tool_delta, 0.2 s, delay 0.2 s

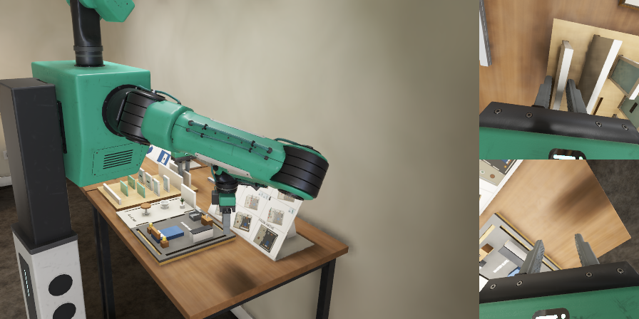R -23 603 1094, 0 100 0, 9 0 -100, 52. L -239 691 1737, 0 100 -1, -81 -1 -59, 24. Base. Camera 757, 1 33 94, 100 -3 0

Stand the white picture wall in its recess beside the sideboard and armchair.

R500500500 L499500504500500500500 B500500500
